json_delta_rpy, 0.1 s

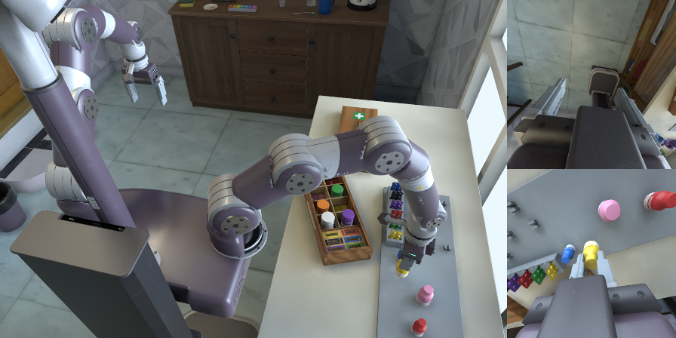R 218 -599 98, 0 1 -100, -99 17 0, 23. L 493 243 338, 0 0 -100, 0 -100 0, 94. Base. Camera -395 -399 1045, 66 23 -72, 26 -96 -7

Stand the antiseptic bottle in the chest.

{"right": {"position": {"x": 13.7, "y": 12.3, "z": 11.4}, "grip": 0.00}}
